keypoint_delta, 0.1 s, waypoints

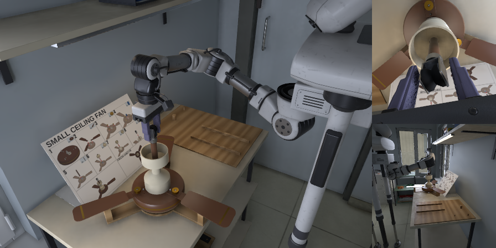R -120 520 742, 0 100 0, -50 0 -87, 42. Base. Camera 1624, -1 55 84, 100 2 0

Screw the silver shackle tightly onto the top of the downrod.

R500500500476500467524500533 B500500500
